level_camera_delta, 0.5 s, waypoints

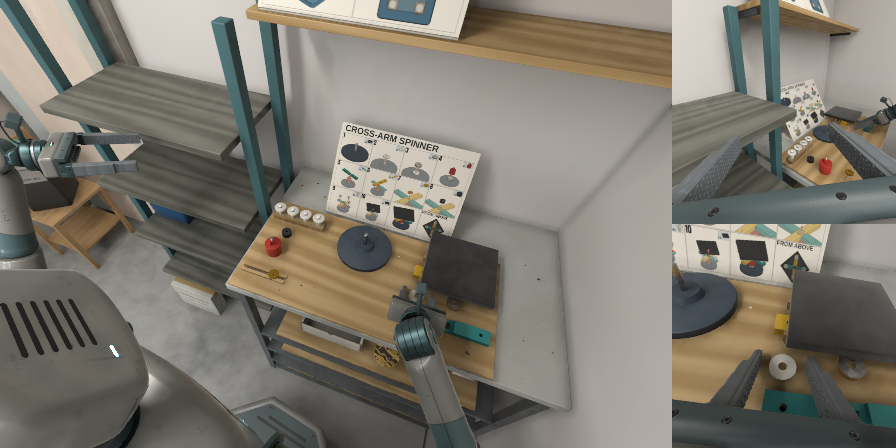R 237 822 424, 26 65 71, 94 0 -35, 64. L -484 508 640, 92 20 34, 37 -13 -92, 128. Camera 851, 1 77 64, 100 -2 0

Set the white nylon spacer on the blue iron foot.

R500501502500500500460 L500500500500500500500
